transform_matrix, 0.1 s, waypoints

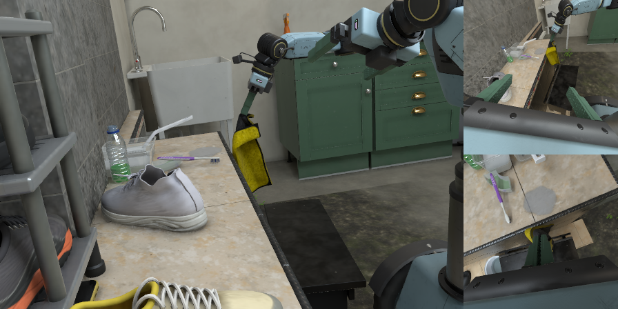R 480 -455 796, 47 -9 -88, -18 -98 0, 3. L 382 99 964, 33 -84 -43, -91 -16 -38, 110. Camera 677 831 1048, -10 -95 -29, -98 14 -11
right matrix: 0.864 -0.178 0.471 0.480 -0.156 -0.984 -0.086 -0.455 0.479 0.001 -0.878 0.796; gripper: 0.003
left matrix: -0.254 -0.911 0.325 0.382 -0.515 -0.157 -0.843 0.099 0.819 -0.382 -0.429 0.964; gripper: 0.110

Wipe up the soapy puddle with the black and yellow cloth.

right matrix: 0.864 -0.179 0.471 0.480 -0.157 -0.984 -0.087 -0.455 0.479 0.001 -0.878 0.795; gripper: 0.002
